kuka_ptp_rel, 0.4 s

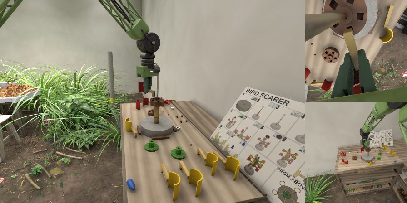R joints 7 35 100 0 46 70, 849 -92 201, 0 0 -100, -97 -24 0, 11. Torso joints 591. Base. Camera 433 -738 413, 54 78 -32, 83 -56 3

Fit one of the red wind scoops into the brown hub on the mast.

PTP_REL {A1 0.22, A2 0.43, A3 -0.09, A4 0.59, A5 -0.03, A6 -0.68}
GRIP(0.0)
